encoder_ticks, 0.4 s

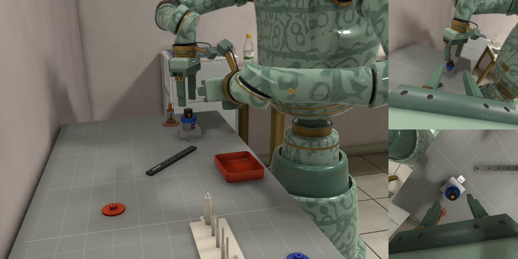R joints 83 17 -89 102 -140 109 93, 424 -19 114, 0 0 -100, 68 73 0, 63. L joints 29 56 -33 105 150 -72 -61, 425 166 180, -1 -97 -25, -100 1 0, 48. Torso joints 288. Base. Camera 778 968 399, -33 -88 -34, -93 36 -3
2997,2240,1034,3213,450,3285,3111,63,2383,2684,1676,3239,3757,1223,1354,48,288,0,0,2048

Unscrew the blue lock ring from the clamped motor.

2952,2239,1060,3206,399,3310,3297,59,2382,2684,1676,3240,3756,1224,1355,48,288,0,0,2048
